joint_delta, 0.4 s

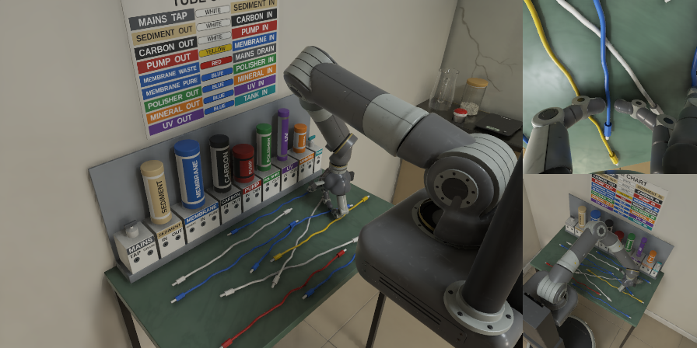R joints -5 74 -41 99 -92 -47 132, 529 -239 864, 1 0 -100, 94 -33 1, 13, tips 0 -19 158, 30 125 157, 0 17 160, -30 125 157. Torso joints 970. Base. Camera -140 623 1715, 65 -52 -55, -63 -78 0

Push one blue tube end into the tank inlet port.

R501502492490482483525508t500495500i500499501m500504500 B500500500
